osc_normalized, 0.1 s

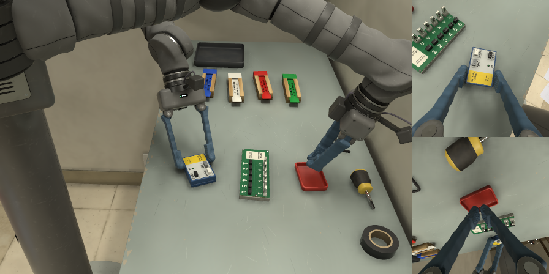R 568 -320 51, -29 24 -93, -64 -77 0, 2. L 353 -178 23, -4 -61 -79, -100 7 0, 54. Camera 103 -793 601, 32 72 -61, 91 -41 0

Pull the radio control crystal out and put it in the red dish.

[-0.002, 0.004, -0.031, 0.000, 0.000, 0.000, 1.00, 0.000, 0.000, 0.000, 0.000, 0.000, 0.000, 0.29]
